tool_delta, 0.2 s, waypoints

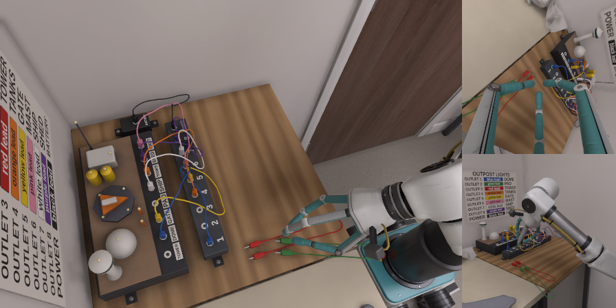R 158 658 207, -64 77 0, -51 -42 75, 20, tips 0 -16 199, 14 8 200, -14 8 200. Base. Camera 802, 4 86 51, 100 -5 0

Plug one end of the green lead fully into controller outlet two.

R477465512494494529501t500499500i500500500m500500500 B500500500
